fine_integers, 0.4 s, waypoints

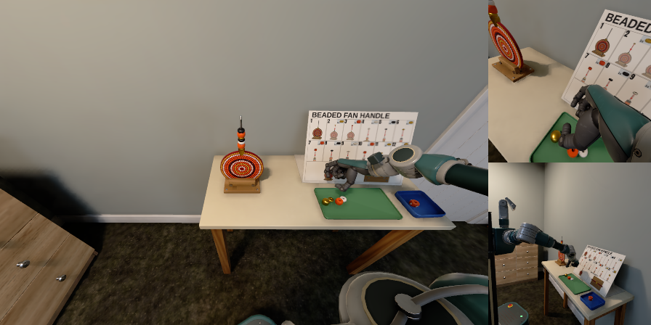R 357 -499 89, 7 42 -90, 98 -18 -1, 22, tips 17 21 106, 17 73 108, 6 43 74, -10 40 66, -22 39 59. Base. Head -25 42. Camera 126 -41 555, 67 -31 -67, -42 -91 0
35710,-49943,8919,-21608,-18030,-4787,2170,1683,2147,10611,1703,7305,10810,619,4329,7394,-1006,3990,6622,-2158,3900,5946,0,0,0,-4368,7324

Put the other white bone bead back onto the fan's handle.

31433,-55208,3093,-20960,-18732,-4526,2177,1688,2113,10649,1699,7351,10806,621,4338,7333,-1009,3989,6583,-2137,3897,5959,4,5,0,-4349,7330
